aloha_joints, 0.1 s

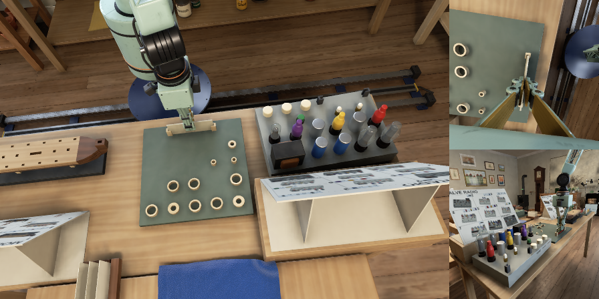R joints 21 33 125 0 22 106, 597 -219 62, 0 0 -100, -79 62 0, 3. Torso joints 11. Base. Camera 1109 -458 880, -39 27 -88, 68 73 -8
[0.370, 0.575, 2.187, 0.008, 0.378, 1.857, 0.01, 0.011, 0.000, 0.000, 0.000]

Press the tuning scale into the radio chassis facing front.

[0.370, 0.562, 2.184, 0.008, 0.393, 1.858, 0.00, 0.011, 0.000, 0.000, 0.000]
